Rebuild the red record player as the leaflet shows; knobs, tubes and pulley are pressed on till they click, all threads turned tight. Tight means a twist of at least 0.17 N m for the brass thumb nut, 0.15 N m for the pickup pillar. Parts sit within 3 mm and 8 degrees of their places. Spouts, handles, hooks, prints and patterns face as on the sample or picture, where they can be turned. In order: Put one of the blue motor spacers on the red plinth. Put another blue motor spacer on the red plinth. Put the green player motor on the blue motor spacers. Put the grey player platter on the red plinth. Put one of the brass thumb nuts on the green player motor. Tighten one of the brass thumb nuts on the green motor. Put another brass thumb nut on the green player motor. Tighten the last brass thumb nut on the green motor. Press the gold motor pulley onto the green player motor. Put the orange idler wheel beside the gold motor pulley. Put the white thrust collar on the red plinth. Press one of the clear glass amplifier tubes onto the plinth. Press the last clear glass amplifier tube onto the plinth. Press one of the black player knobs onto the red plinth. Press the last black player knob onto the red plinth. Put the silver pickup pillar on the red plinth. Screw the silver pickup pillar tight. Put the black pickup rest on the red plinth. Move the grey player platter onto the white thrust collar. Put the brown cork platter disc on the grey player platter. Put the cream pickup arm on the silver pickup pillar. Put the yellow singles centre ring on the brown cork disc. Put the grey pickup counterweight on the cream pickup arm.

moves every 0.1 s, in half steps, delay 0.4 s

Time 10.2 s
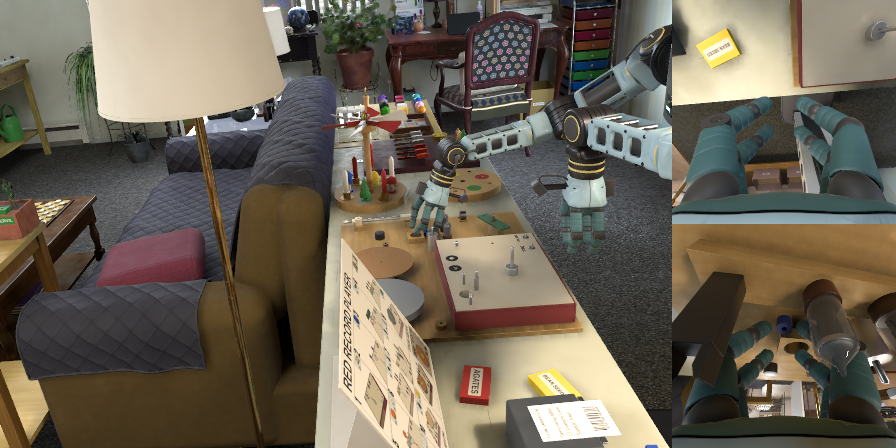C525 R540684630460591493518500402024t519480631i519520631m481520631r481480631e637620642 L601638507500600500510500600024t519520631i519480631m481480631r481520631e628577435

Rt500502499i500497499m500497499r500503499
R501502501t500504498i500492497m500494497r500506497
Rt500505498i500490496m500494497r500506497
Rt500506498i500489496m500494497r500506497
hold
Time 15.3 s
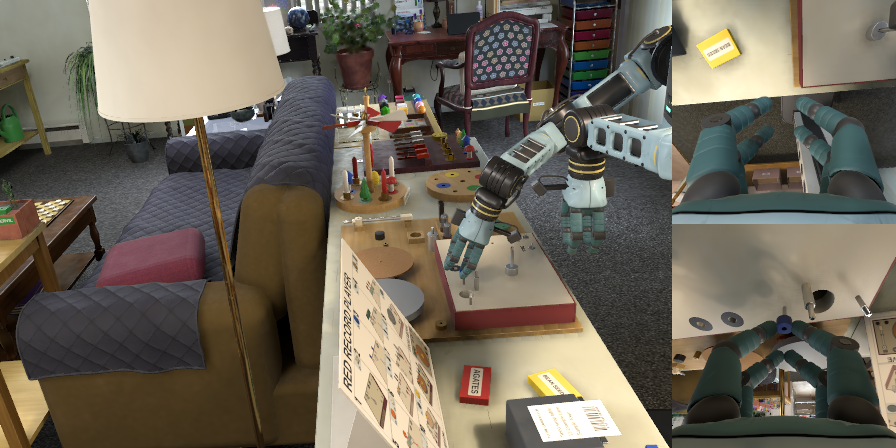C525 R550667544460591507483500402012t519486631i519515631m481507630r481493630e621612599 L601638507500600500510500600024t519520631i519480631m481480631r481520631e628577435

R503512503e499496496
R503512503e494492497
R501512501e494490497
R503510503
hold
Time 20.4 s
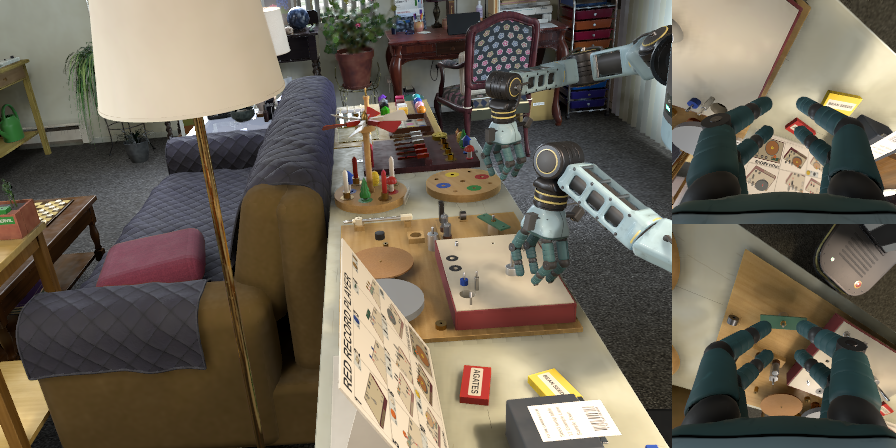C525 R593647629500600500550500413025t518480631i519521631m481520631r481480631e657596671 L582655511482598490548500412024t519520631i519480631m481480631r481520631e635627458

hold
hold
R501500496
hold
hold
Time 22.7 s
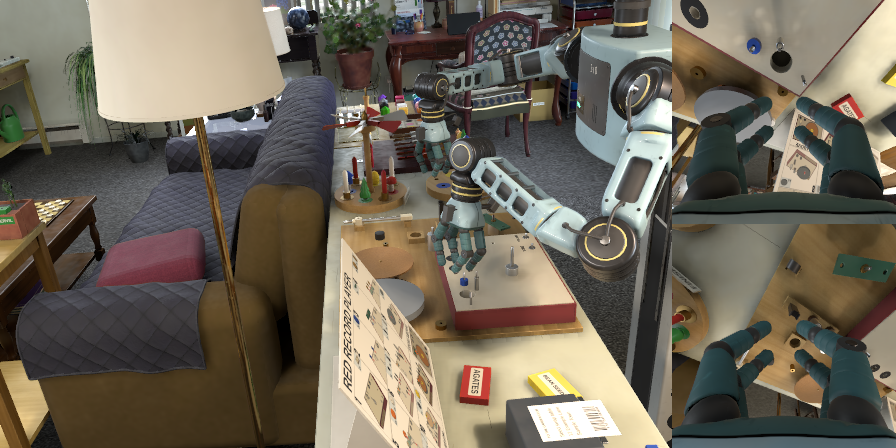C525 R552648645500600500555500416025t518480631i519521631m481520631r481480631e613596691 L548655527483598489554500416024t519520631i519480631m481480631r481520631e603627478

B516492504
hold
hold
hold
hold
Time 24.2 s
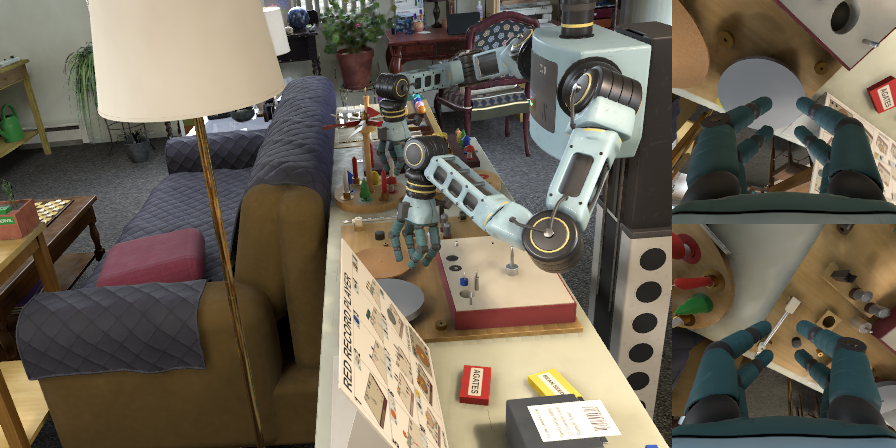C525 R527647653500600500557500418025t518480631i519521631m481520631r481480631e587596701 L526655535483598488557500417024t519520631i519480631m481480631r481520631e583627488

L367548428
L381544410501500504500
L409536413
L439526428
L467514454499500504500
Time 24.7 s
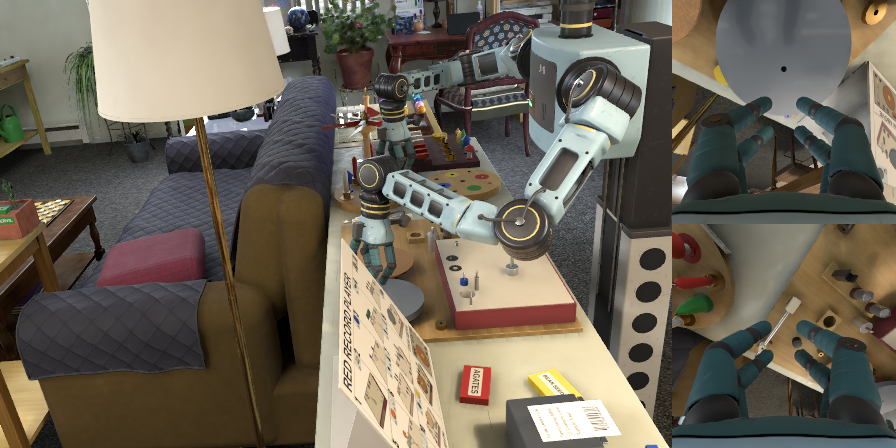C525 R527648654500600500557500418025t518480631i519521631m481520631r481480631e587596701 L501664531485598488557499418024t519520631i519480631m481480631r481520631e573624495

hold
hold
hold
hold
hold
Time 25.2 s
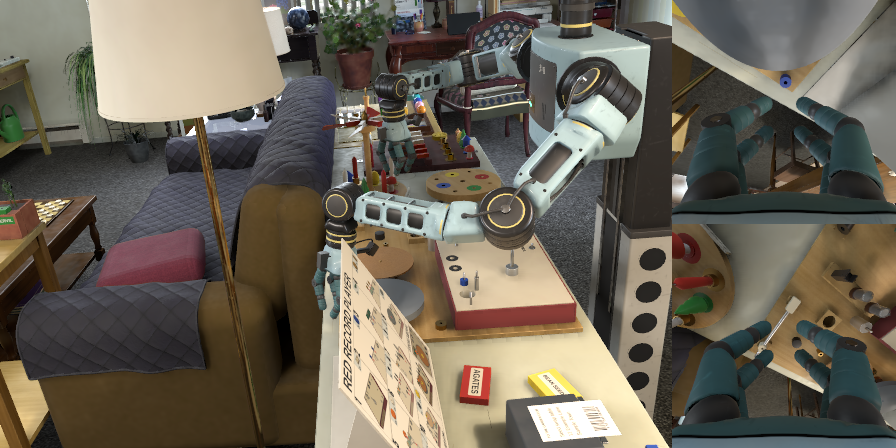C525 R527647653500600500557500418025t518480631i519521631m481520631r481480631e587596701 L485670517484598489557500418024t519520631i519480631m481480631r481520631e566619497

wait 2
L501512499500496500500
L501526499500494500500
L503538497500490500500
L503544497501490501500
L504546496501488501500
L503546497501490501500
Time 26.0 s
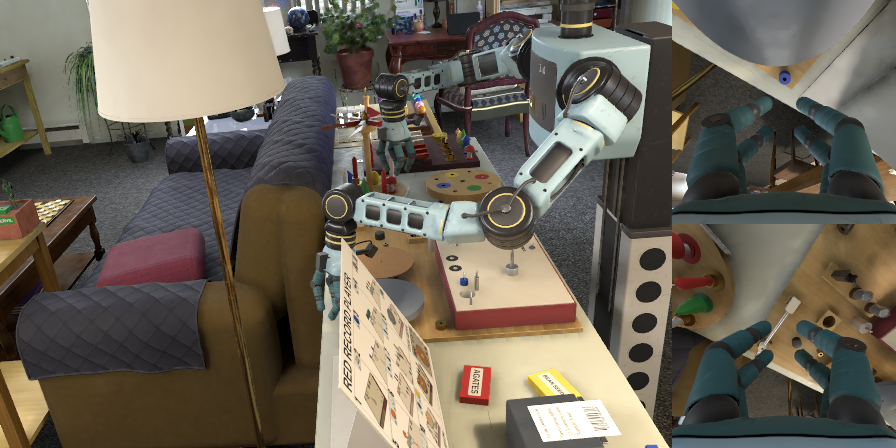C525 R527647653500600500557500418025t518480631i519521631m481520631r481480631e587596701 L485670517483598488557500418024t519520631i519480631m481480631r481520631e566619497

L501540499
L501536499500496500500
L501522499
hold
hold
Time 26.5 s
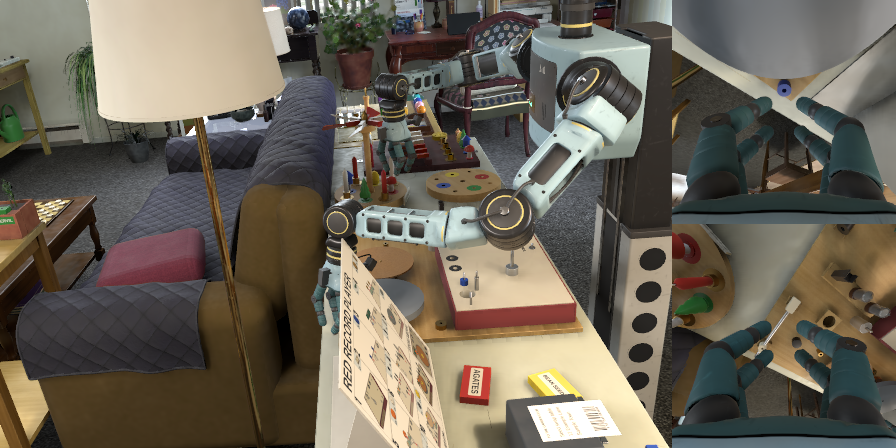C525 R527647653500600500557500418025t518480631i519521631m481520631r481480631e587596701 L485678516484598487562500422024t519520631i519480631m481480631r481520631e567621499

hold
hold
L503500500
L501502499
L501504499
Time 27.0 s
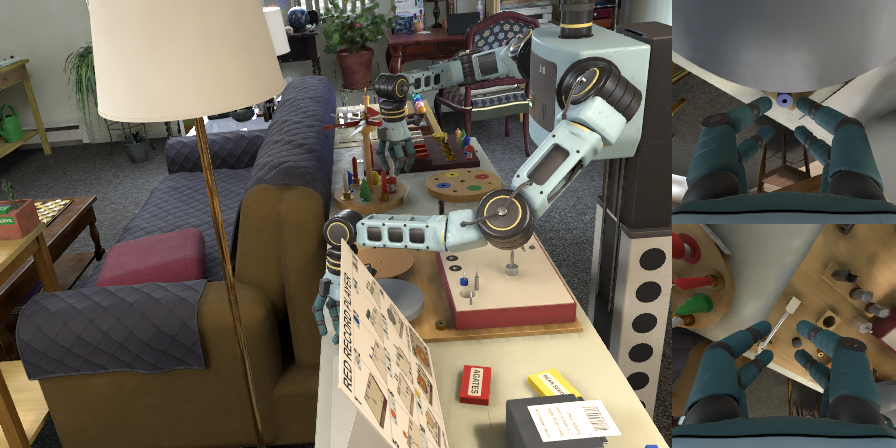C525 R527648653500600500557500418025t518480631i519521631m481520631r481480631e587596701 L485684516484598487564500423024t519520631i519480631m481480631r481520631e567621501

L501504499
L503504500
L503504500
L503506500
L503506500
L503506500
L501498499
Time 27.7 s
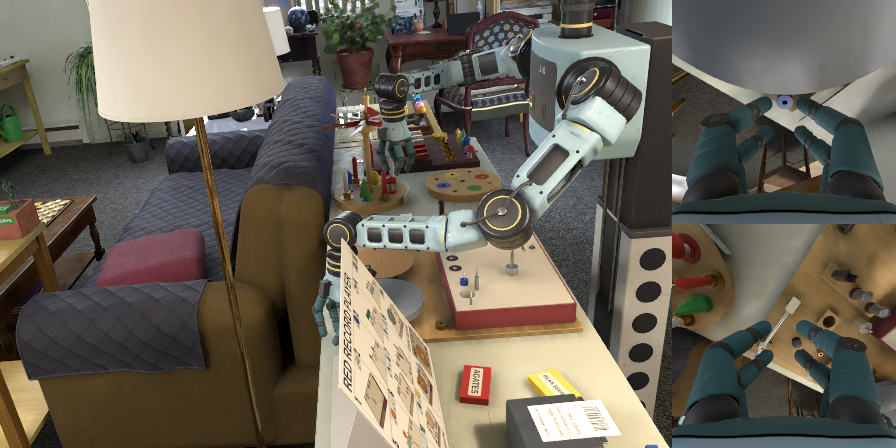C525 R527647653500600500557500418025t518480631i519521631m481520631r481480631e587596701 L485685516484598487564500423024t519520631i519480631m481480631r481520631e567622501

L501498499
hold
hold
hold
hold
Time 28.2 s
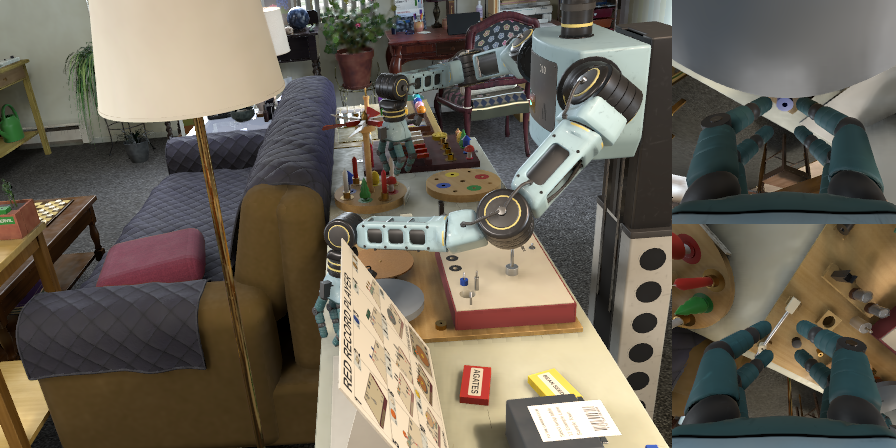C525 R527647654500600500557500418025t518480631i519521631m481520631r481480631e587596701 L485685516484598487564500423024t518520631i519480631m481480631r481520631e566622502

L504498499
L506498497t500495500i500504500m500504500r500496500
hold
L504500499t500495500m500504500
Lt500495500i500504500m500504500r500496500
Lt500495500i500504500m500504500r500496500
Lt500500499i500499500m500504500
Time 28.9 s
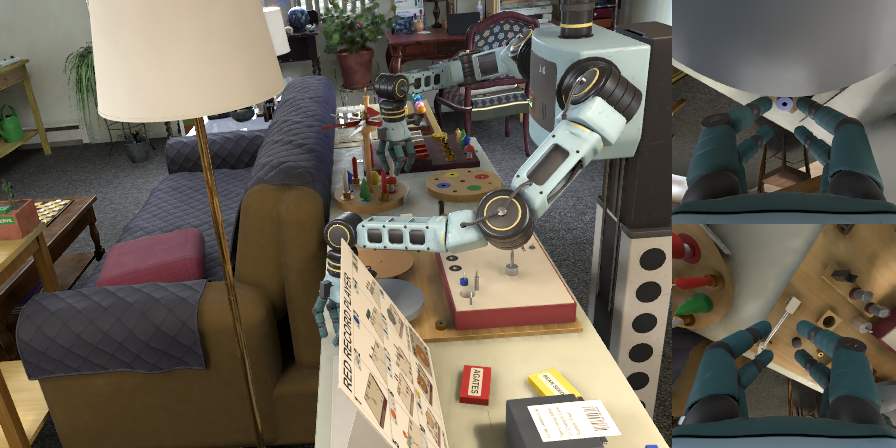C525 R527647654500600500557500418025t518480631i519521631m481520631r481480631e587596701 L485685516484598487564500423023t519520631i519481631m481481631r481520631e567622501

Lt500501500m500504501r500496501
Lm500504501r500496501
Lt500499500i500502500m500501500r500499500
L501500499499500501500t500494498i500509498m500505497r500495497
Lt500493497i500511497m500507496r500493496
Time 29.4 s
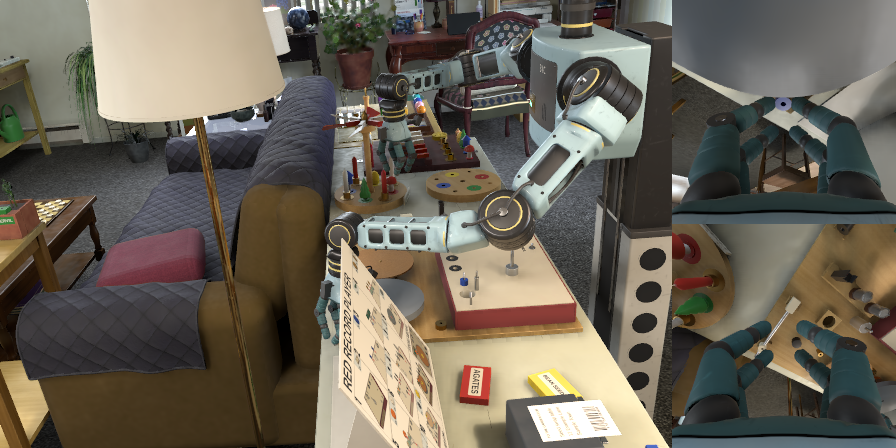C525 R527647653500600500557500418025t518480631i519521631m481520631r481480631e587596701 L485685516484598487564500423015t519515631i519484631m481487631r481514631e567622501

Lt500493498i500509497r500494497
hold
L503488500
L504470501500502500500
L516440507500510500500
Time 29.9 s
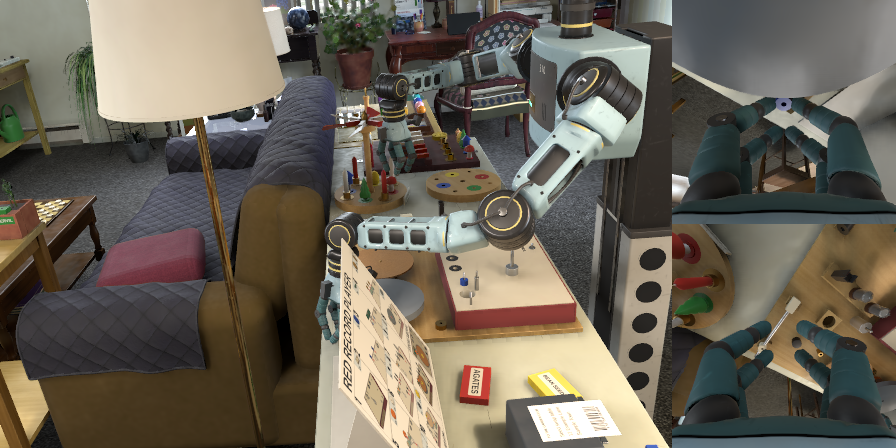C525 R527647653500600500557500418025t518480631i519521631m481520631r481480631e587596701 L485685516484598487564500423013t519514631i519485631m481493629r481508629e567622501

L534410516500524500500
L563398530500544500500
L591402541500564500500
L616424547501580499500
L631446546500590497500
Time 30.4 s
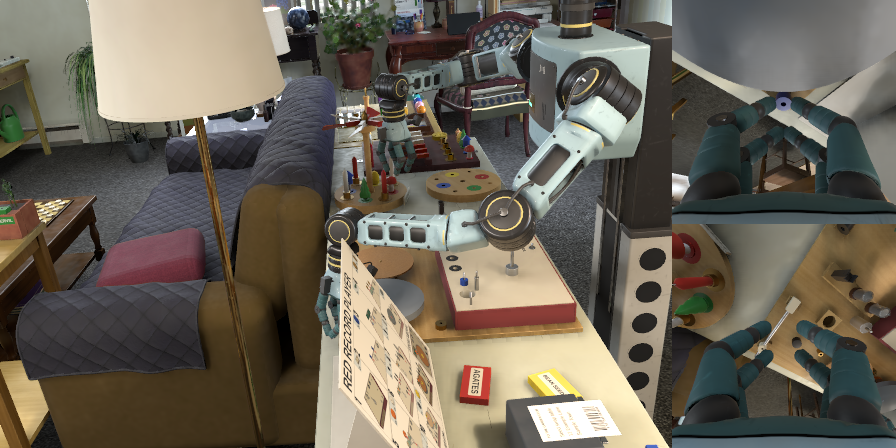C525 R527648653500600500557500418025t518480631i519521631m481520631r481480631e587596701 L485682516483598487563500422012t519514631i519485631m481494629r481507629e567621500

L638468538500596497500
L642484528500598497500
L643494518500600497500
L644500508500600497500
L644504497500598497500
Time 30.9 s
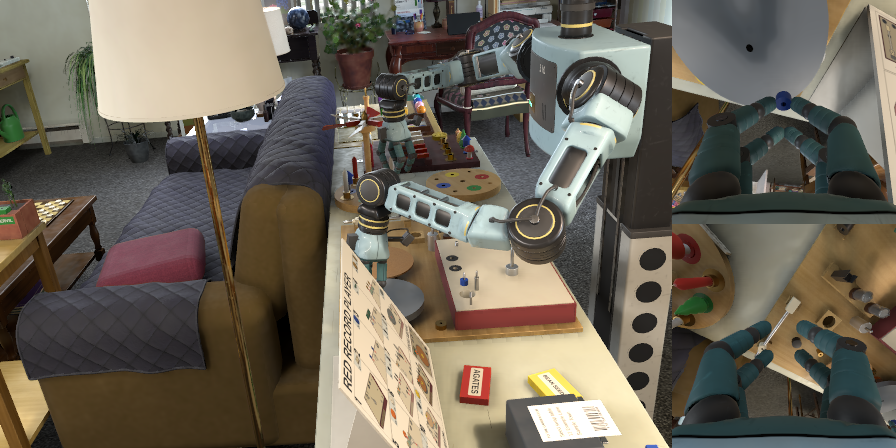C525 R527647654500600500557500418025t518480631i519521631m481520631r481480631e587596701 L500665523479598493531501405012t519514631i519485631m481494629r481507629e578621485

L643506487500594497500
L626504482500582497500
L600504482500566497500
L568502487500544497500
L538502492500524497500
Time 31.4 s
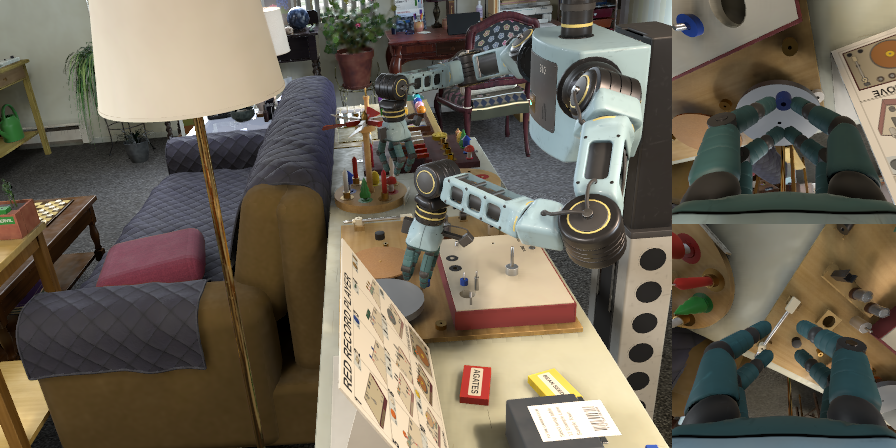C525 R527647653500600500557500418025t518480631i519521631m481520631r481480631e587596701 L531662528480598508458499409012t519513631i519485631m481494629r481507629e595613468

L517500497
L506500497501504499500
hold
hold
hold
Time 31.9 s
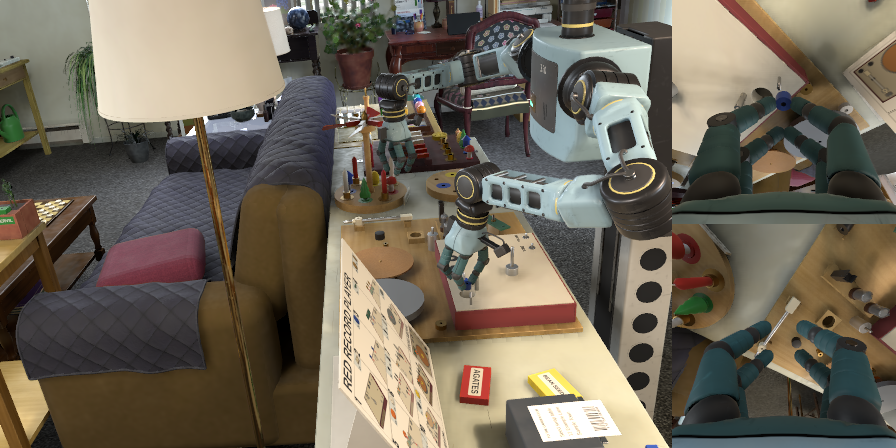C525 R527647653500600500557500418025t518480631i519521631m481520631r481480631e586596701 L549663526486598515425499434012t519513631i519485631m481494629r481507629e605596458

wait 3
L503502500
L504504501
L506506503
L507508504
L506510503
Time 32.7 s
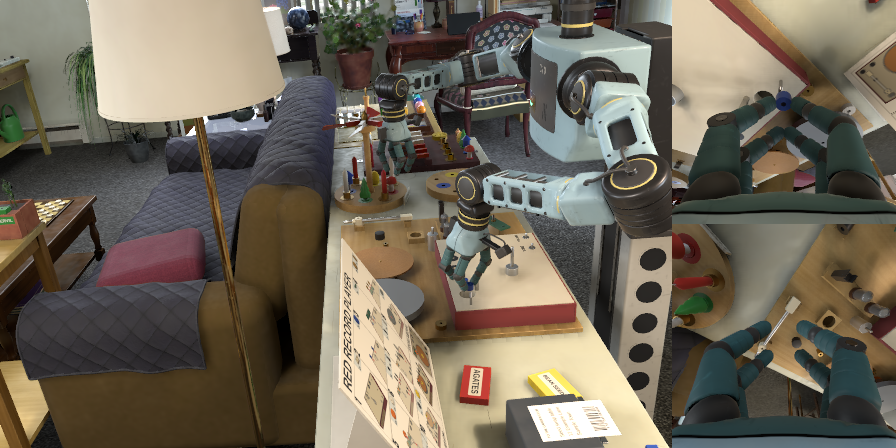C525 R527647653500600500557500418025t518480631i519521631m481520631r481480631e586596701 L550663525487598516423500436012t519513631i519485631m481494629r481507629e605595458

L504512501
L503512500
L503514500
L503514500
L503514500
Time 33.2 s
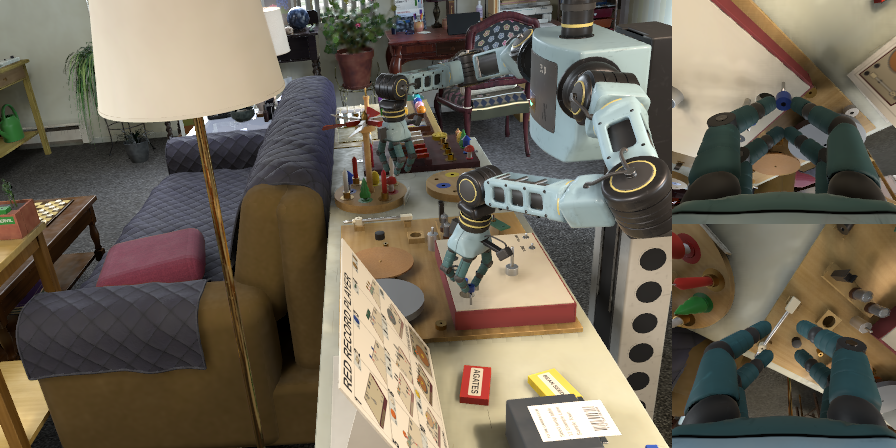C525 R527647653500600500557500418025t518480631i519521631m481520631r481480631e586596701 L551665526487598516423500436012t519513631i519485631m481494629r481507629e605596458

L503514500
L503514500
L503514500
L501514499
L501514499
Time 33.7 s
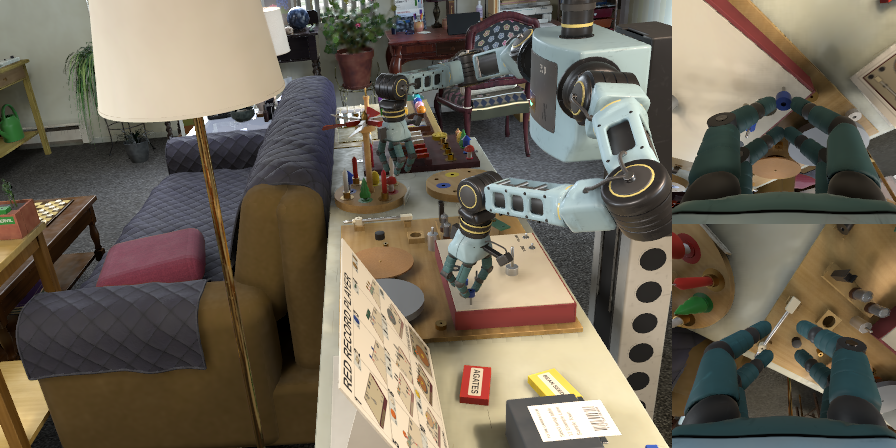C525 R527647653500600500557500418025t518480631i519521631m481520631r481480631e586596701 L551668526487598516423500436012t519513631i519485631m481494629r481507629e605598459

L503514500
L501512501
L501512501
L500510500
hold
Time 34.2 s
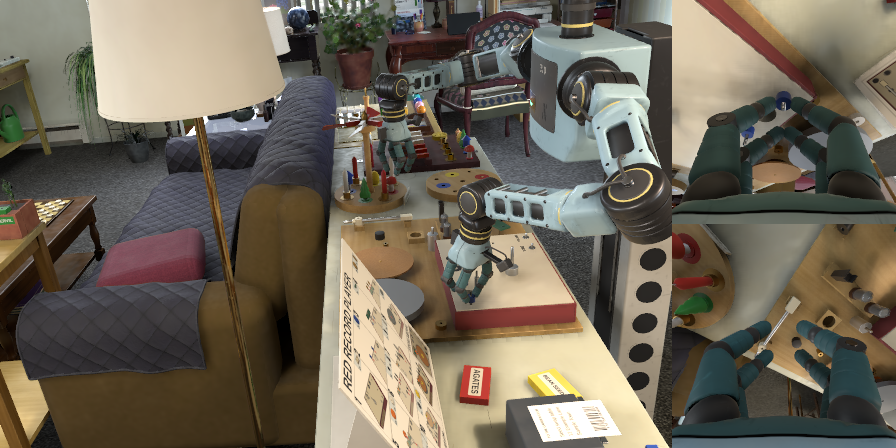C525 R527647653500600500557500418025t518480631i519521631m481520631r481480631e586596701 L551671526487598516423500436012t519513631i519485631m481494629r481507629e606599459

hold
L503500500
hold
hold
hold
hold
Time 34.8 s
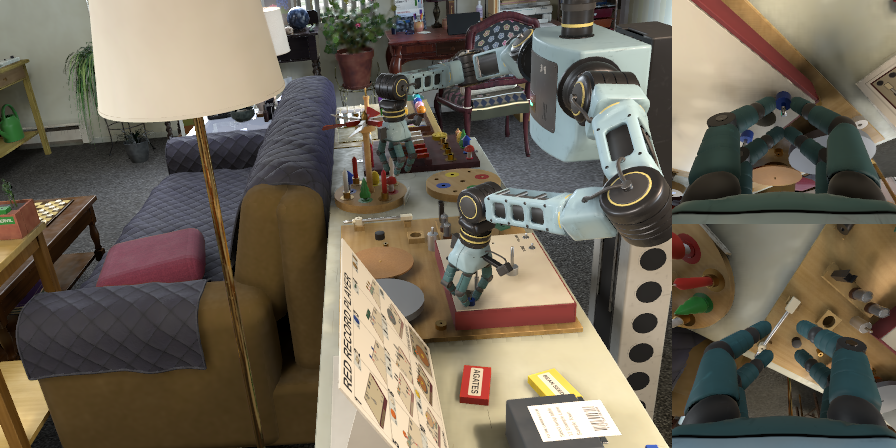C525 R527647653500600500557500418025t518480631i519521631m481520631r481480631e586596701 L551673526487598516423500436012t519513631i519485631m481494629r481507629e606601460

hold
L501498499t500497499i500505498m500501499r500499499
Lt500499500i500501500m500501500r500499500
L501496499t500502500i500498500m500498500r500502500
L501492501t500504500i500496500m500496500r500504500
L503474503t500506500i500494500m500491501r500508501
L506450511m500490502r500509502
L512422537499502499500i500499500m500491502r500508502
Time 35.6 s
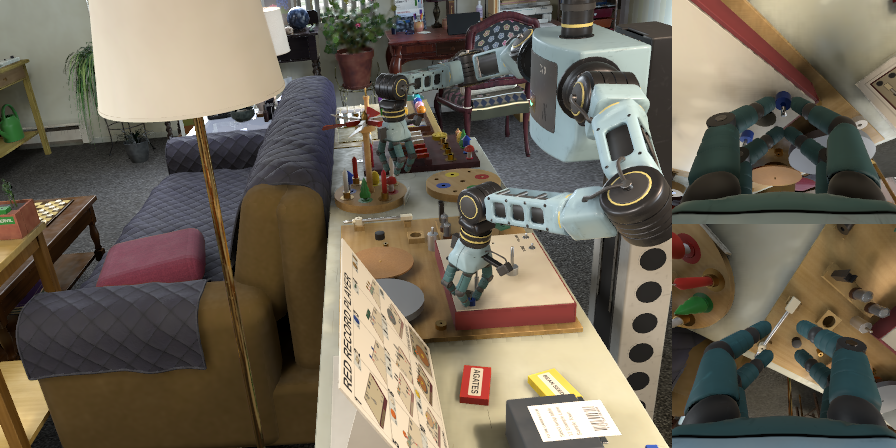C525 R527647653500600500557500418025t518480631i519521631m481520631r481480631e586596701 L551673526487598516423500436014t519514631i519484631m481493629r481507629e606600460

L521406570497506497500r500506501
L530416607494510494500
L538438636491512495500m500498500
L545466655491514495500e391634631
L547484665491514495500m500499500e374596643
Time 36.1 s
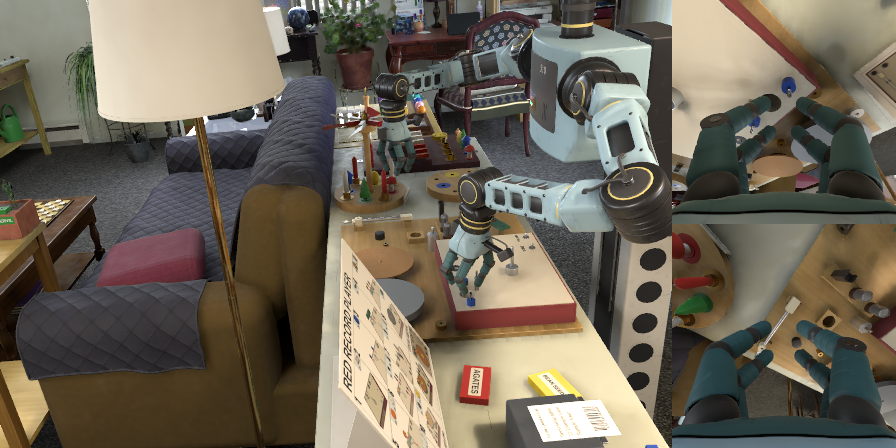C525 R527647653500600500557500418025t518480631i519521631m481520631r481480631e586596701 L552666527487598516423500436025t519520631i519478631m481484630r481516630e605599459

L549502666491514495500r500501500e364550644
L550512665491514495500t500506500i500494500m500494500r500507500e360512646
L550522662491514495500m500493500e367486650
L551526660491514495500t500505500e379464658
L550530659491514495500e410466666
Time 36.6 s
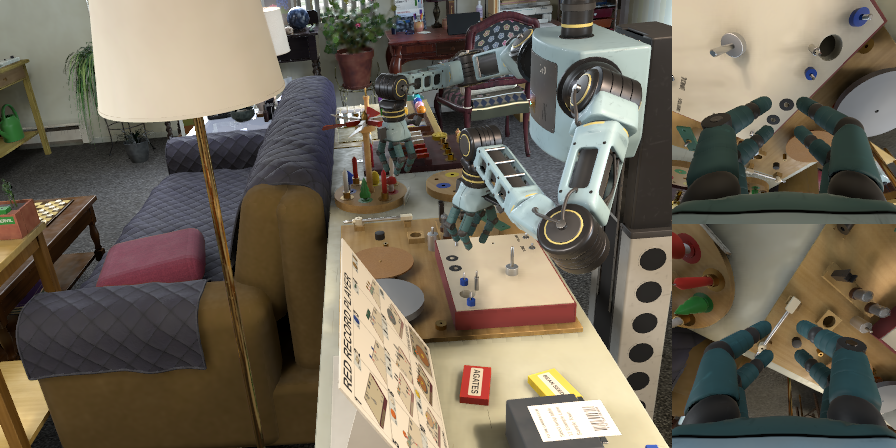C525 R527647653500600500557500418025t518480631i519521631m481520631r481480631e586596701 L560655557492599511418500443025t519520631i519480631m481480631r481520631e588621478

L548532657491514495500t500501500e448480672
L547530656494514494500
L545528649494512494500
L541522625497510494500
L533516593499508496500
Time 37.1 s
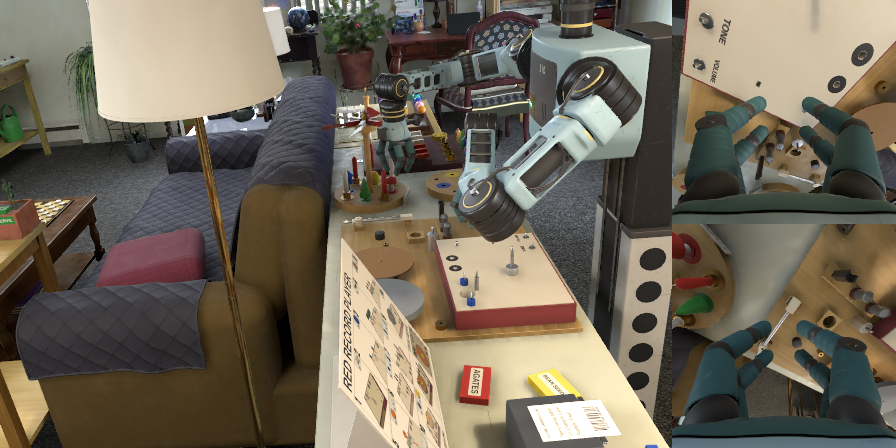C525 R527648654500600500557500418025t518480631i519521631m481520631r481480631e586596701 L568659587496600505413499450036t519526631i519474631m481474631r481526631e562620510

L519510555
hold
hold
L503500500
hold
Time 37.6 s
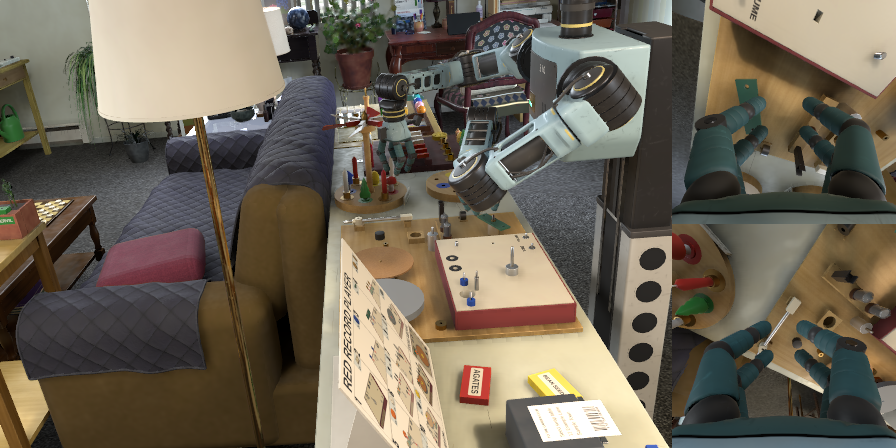C525 R527648654500600500557500418025t518480631i519521631m481520631r481480631e586596701 L577664614499600499409498458037t519527631i519474631m481473631r481526631e562619541

hold
B496499500
B484498501
B471496501
B466495501
B473495501
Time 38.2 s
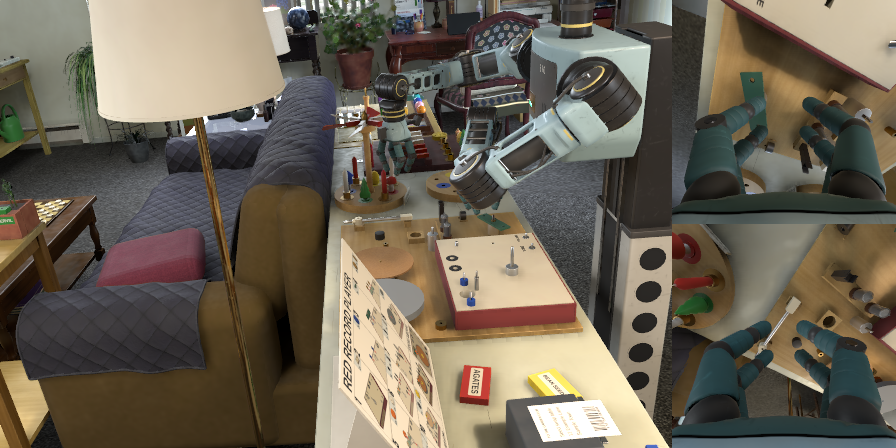C525 R527648654500600500557500418025t518480631i519521631m481520631r481480631e586596701 L578665618499600500409499459037t519527631i519474631m481473631r481526631e563619544

hold
hold
hold
hold
hold
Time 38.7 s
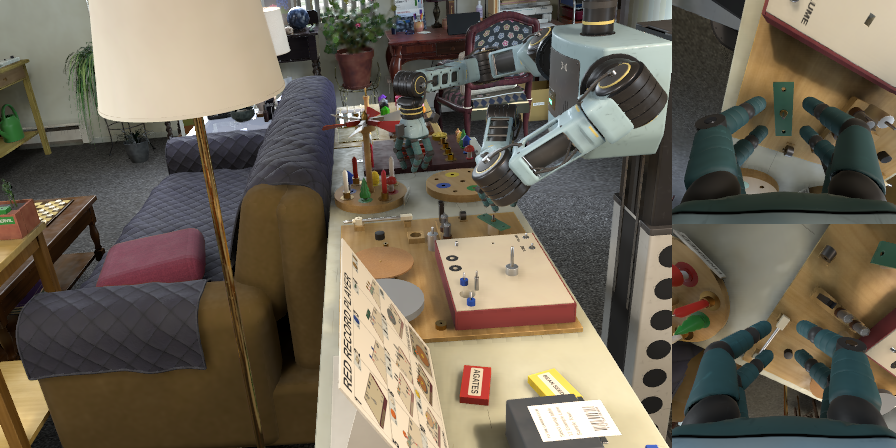C525 R541647655500600500558500418025t518480631i519521631m481520631r481480631e599596703 L591664620499600500409499458037t519527631i519474631m481473631r481526631e575619545

hold
hold
hold
hold
hold
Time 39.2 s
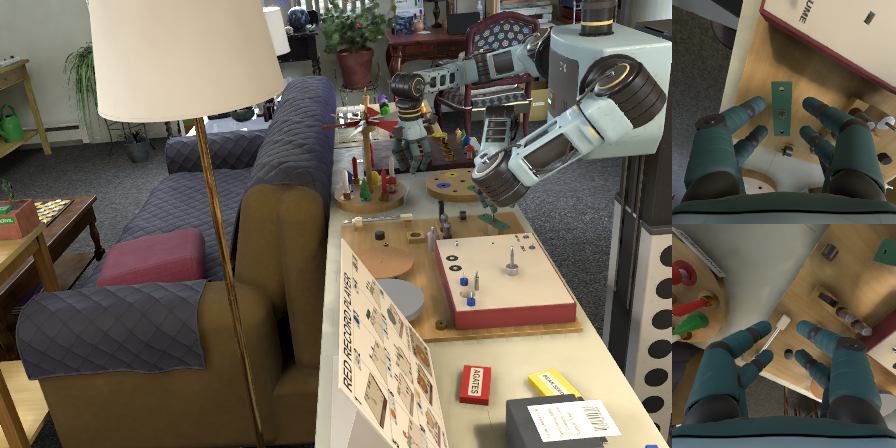C525 R538648655501600500558500418025t518480631i519521631m481520631r481480631e598596703 L589665619500600500409500458037t519527631i519474631m481473631r481527631e575619545

hold
hold
L503508500
L500520500
L500528500
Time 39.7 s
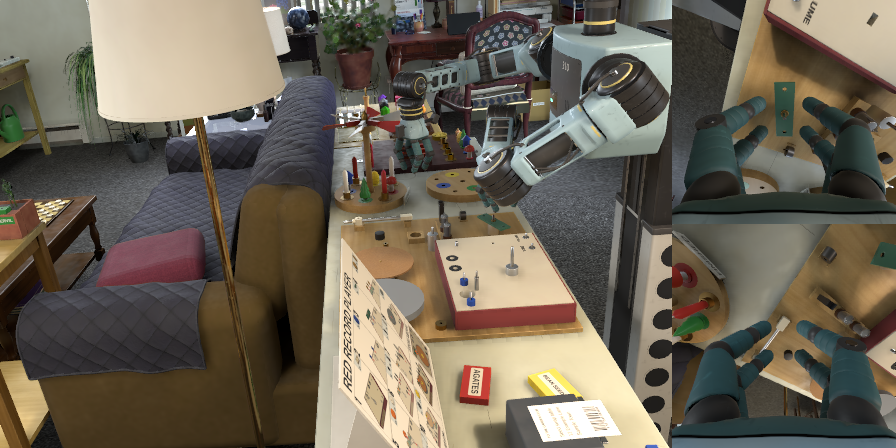C525 R539648655501600500558500418025t518480631i519521631m481520631r481480631e598596703 L590665619500600500409500458037t519527631i519474631m481473631r481526631e576619545

L501526499
L503518497
hold
hold
L501500499
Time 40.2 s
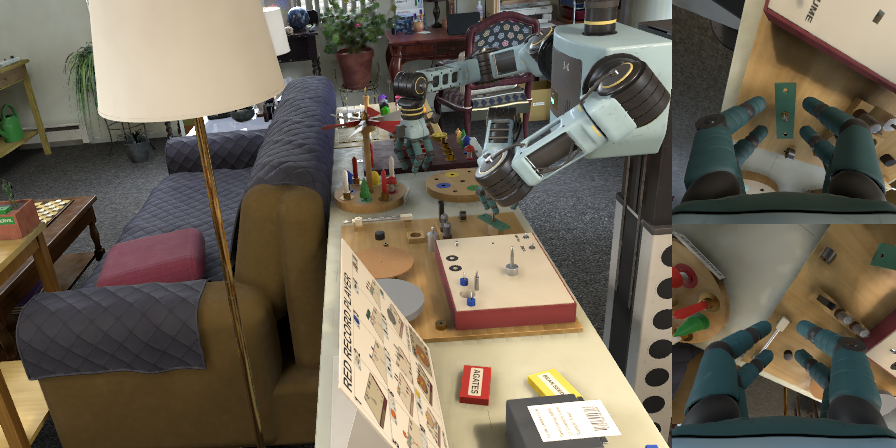C525 R539648655500600500558500418025t518480631i519521631m481520631r481480631e598596703 L590667620500600500409500458037t519527631i519474631m481473631r481526631e576619545

hold
hold
hold
hold
hold
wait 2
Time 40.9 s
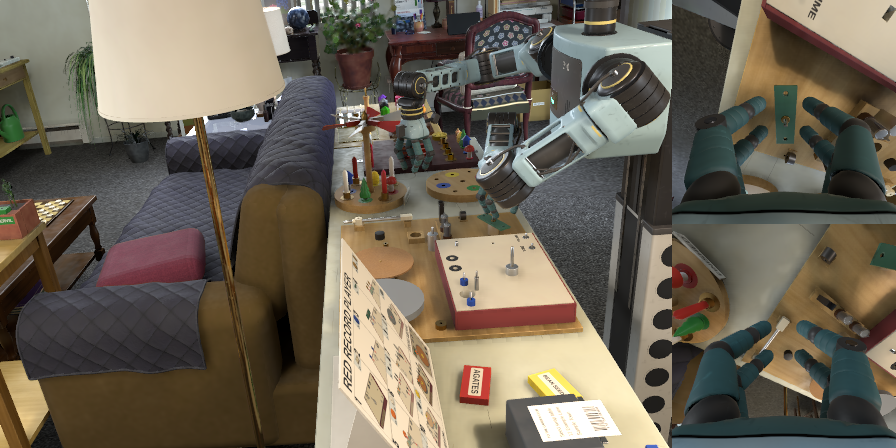C525 R539648655500600500558500418025t518480631i519521631m481520631r481480631e598596703 L590670620500600500409500458037t519527631i519474631m481473631r481526631e576620545

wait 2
L500514497501500499500
L497526497
L497538497
L497538497
L500538497
L501534499t500494500i500506500m500505500r500495500
L501526499t500488500i500512500m500512500r500489500
Lt500488500i500512500r500489500
L501506499t500498499i500504499m500502499r500498499
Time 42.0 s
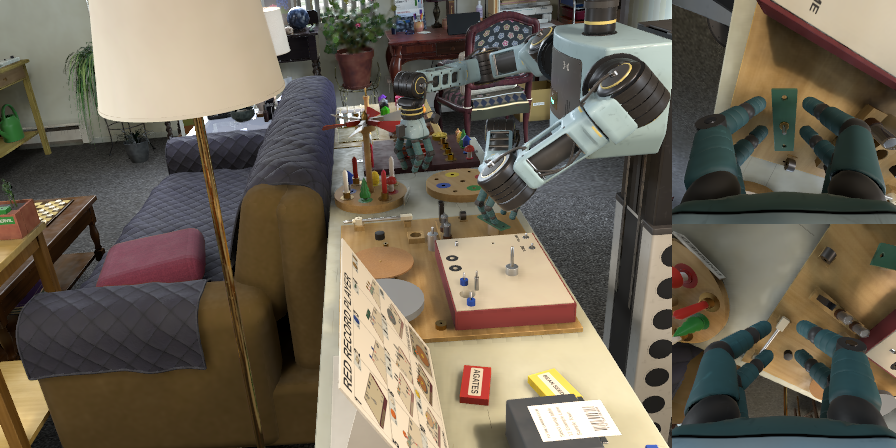C525 R539648655500600500558500418025t518480631i519521631m481520631r481480631e598596703 L589674620500600500409500458037t519527631i519474631m481473631r481527631e577621544

Lt500495497i500510496m500508497r500492497
Lt500491495i500517493m500514494r500486494
Lt500490496m500515495r500485495
Lm500514495r500486495
hold
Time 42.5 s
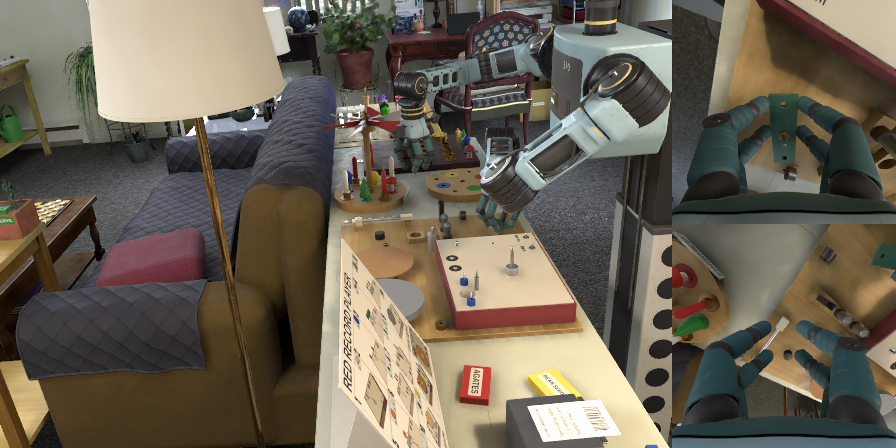C525 R539647655500600500558500418025t518480631i519521631m481520631r481480631e598596703 L589679620500600500409500458027t519521632i519478633m481478632r481522632e578622544

hold
L501488499
L500470497
L500444497
L497424486
L483424445500506500500
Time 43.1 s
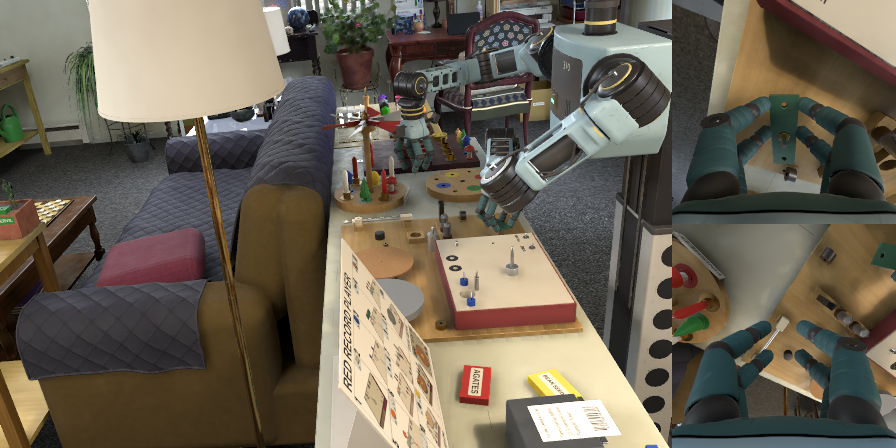C525 R539648655500600500558500418025t518480631i519521631m481520631r481480631e598596703 L589680620500600500409501458026t519521630i519479631m481479630r481521630e578622544

L466436400500514500500
L449448362499518499500
L443456346499522499500
L442458338499522499500
L444462338497522500500
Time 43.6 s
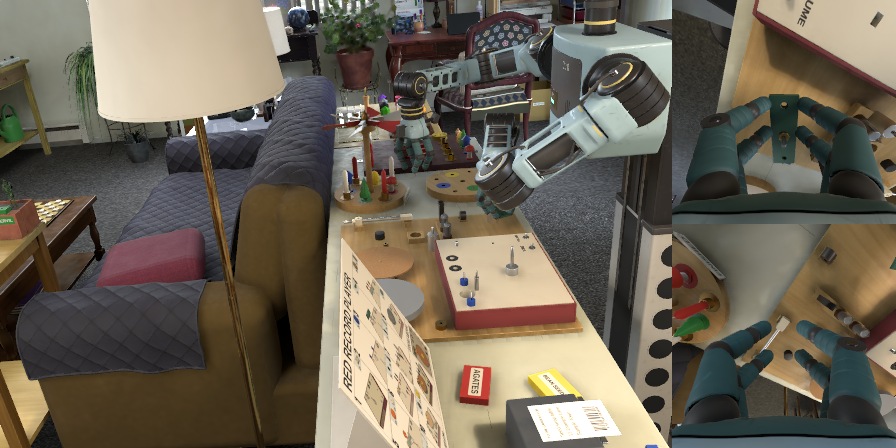C525 R539648655500600500558500418025t518480631i519521631m481520631r481480631e598596703 L588669618500600501409501459026t519521630i519479631m481479631r481521630e575620542

L443462340497522500500
L445462341497522500500
L443464343497522500500
L445466347499520499500
L448468353499520499500
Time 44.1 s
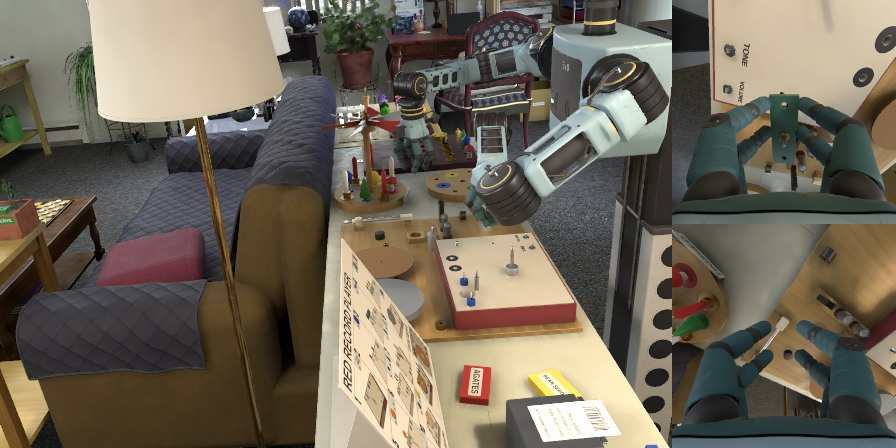C525 R539648655500600500558500418025t518480631i519521631m481520631r481480631e599596703 L576659585501600501404501473026t519521630i519479631m481479631r481521630e570614513

L451470358499518499500
L452474365497518500500
L455478374497518500500
L460484383497516500500
L463492397499514501500
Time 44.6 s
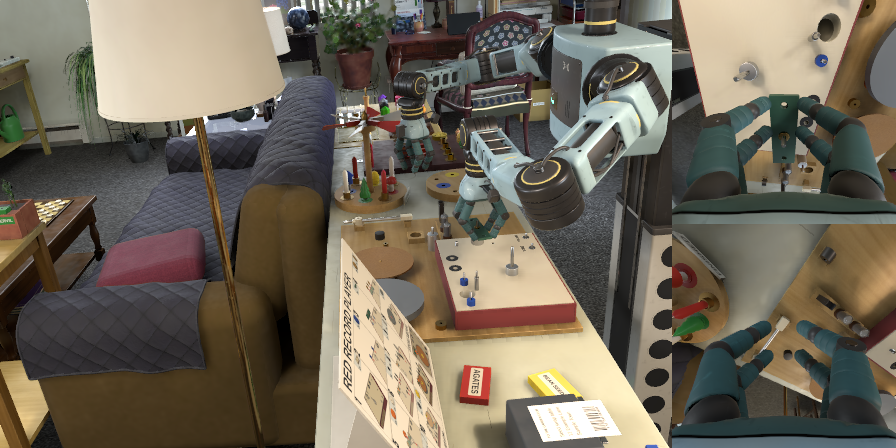C525 R539648655500600500558500418025t518480631i519521631m481520631r481480631e599596703 L566653558502600500401502486026t519521630i519479631m481479631r481521630e579602483

L474514423499510501500
L483536451
L494556477
L497566492
L501566499
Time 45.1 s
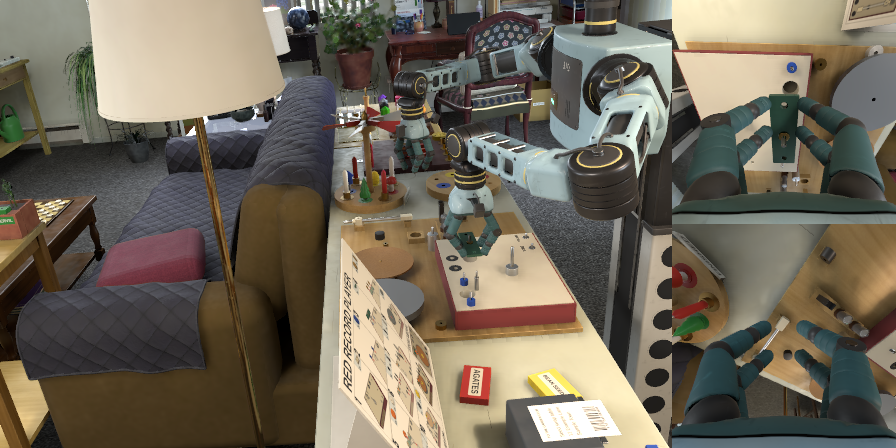C525 R539647655500600500558500418025t518480631i519521631m481520631r481480631e599596703 L556650531502600499400502499026t519521630i519479631m481479631r481521630e594592467

L503558500
L504538501
hold
hold
hold
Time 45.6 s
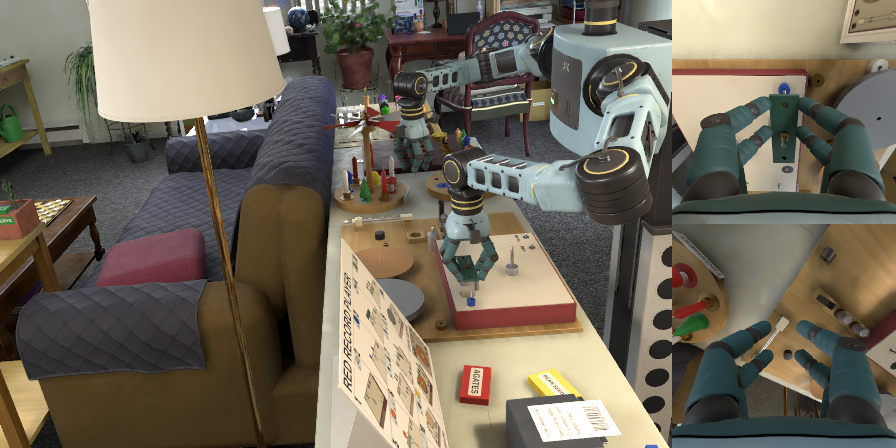C525 R539647655500600500558500418025t518480631i519521631m481520631r481480631e599596703 L554661526502600499400502501026t519521630i519479631m481479631r481521630e597594466

hold
hold
hold
hold
L501498501
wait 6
L503500500
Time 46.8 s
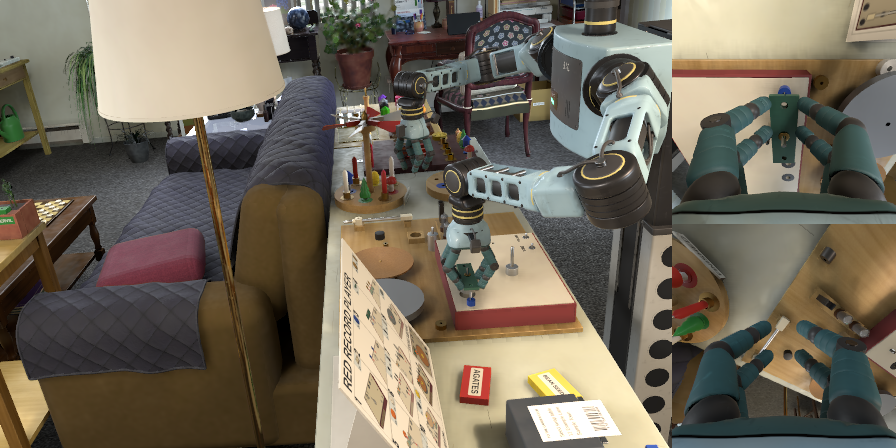C525 R539647655500600500558500418025t518480631i519521631m481520631r481480631e599596703 L554665527501600499400501501026t519521630i519479631m481479631r481521630e597596466

L503504497501500501500t500491498i500516494
L503508497503500503500
L503510497
L503512500
L503512500
L503512500
L503512500
L503512500
L503512500
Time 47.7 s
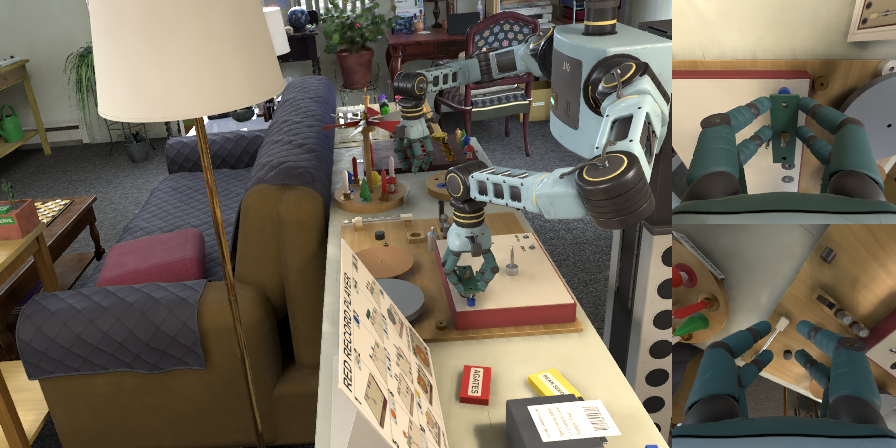C525 R539647655500600500558500418025t518480631i519521631m481520631r481480631e599596703 L554667526500600500400500501026t519521631i519479631m481479631r481521630e598596466

L503510500
L503510500
L501510499
L501512499
L503512500
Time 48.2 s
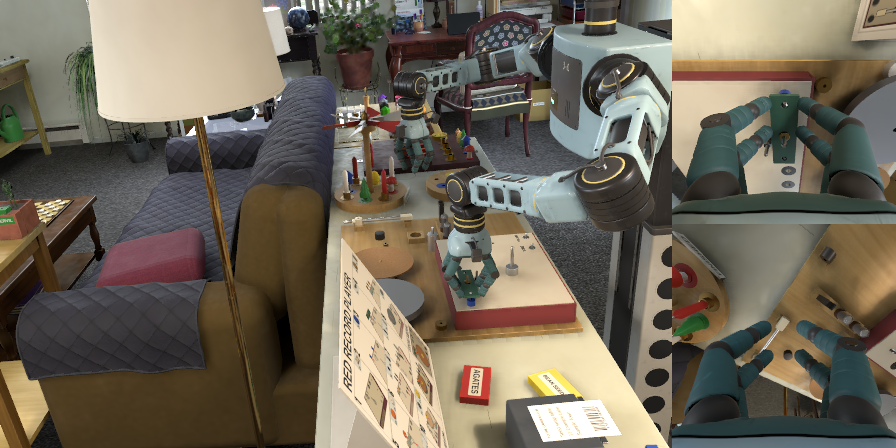C525 R539647655500600500558500418025t518480631i519521631m481520631r481480631e599596703 L554670526500600500400500501026t519521631i519479631m481479630r481521630e598597466

hold
L501498499
hold
hold
hold
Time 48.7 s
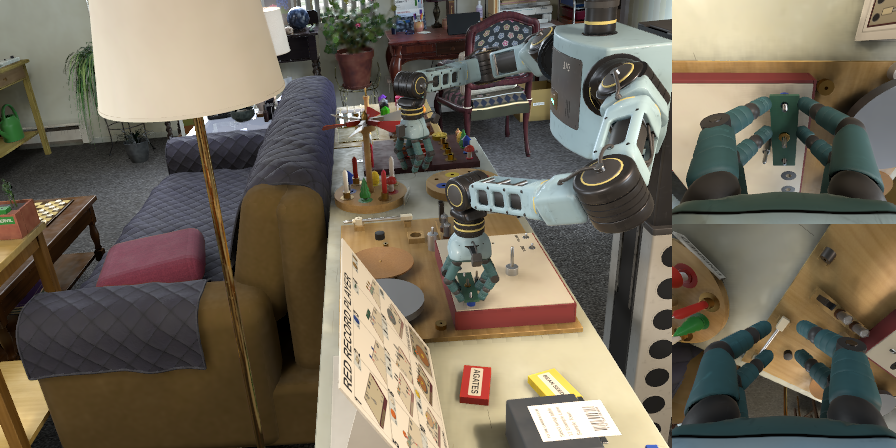C525 R539647655500600500558500418025t518480631i519521631m481520631r481480631e599596703 L554672526500600500400500501026t519521631i519479631m481480630r481521630e598598467

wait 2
L503500500
L501500501494500500500
L503500503490500502500
L503502503490500502500
L501506501
L501506501
hold
